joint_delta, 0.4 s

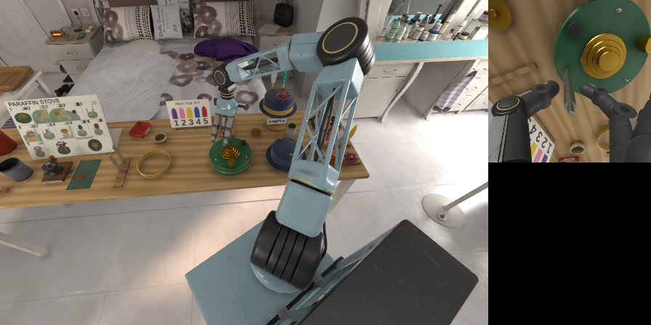R joints 61 56 63 100 -53 62 -108, 688 -220 150, -3 6 -100, -61 79 7, 31, tips 0 -29 175, 30 125 157, 0 26 178, -30 125 157. Torso joints 566. Base. Camera 2 160 870, 50 -35 -79, -57 -82 0

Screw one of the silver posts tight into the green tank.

R509547555493430566111499t500500500i500500501r500500500 T502
